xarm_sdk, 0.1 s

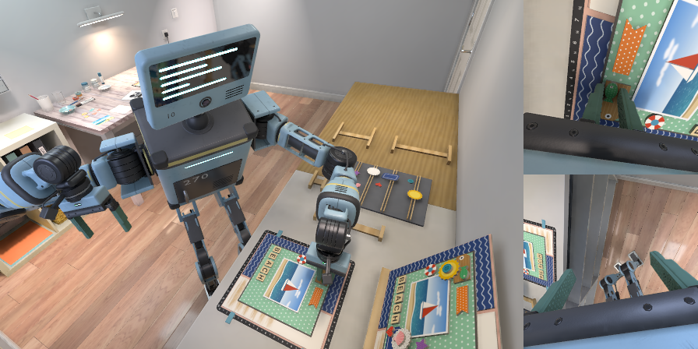R 302 -338 246, 22 13 -97, -48 -85 -22, 110. L 603 168 27, 0 -1 -100, -80 -59 1, 22. Base. Camera 958 -168 819, -71 32 -63, 46 89 -7
right.set_servo_cartesian([301.9, -338.3, 245.7, -167.3, -7.0, -31.1])
right.set_gripper_position(850)
left.set_servo_cartesian([602.5, 167.7, 26.8, 179.7, -0.1, -53.6])
left.set_gripper_position(168)
base.move(0.0, 0.0, 0.0)

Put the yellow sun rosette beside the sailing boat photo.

right.set_servo_cartesian([302.1, -338.4, 245.8, -167.3, -7.0, -31.1])
left.set_servo_cartesian([602.5, 167.7, 35.8, 179.7, -0.1, -53.5])
left.set_gripper_position(237)
base.move(-0.1, -0.1, 0.0)
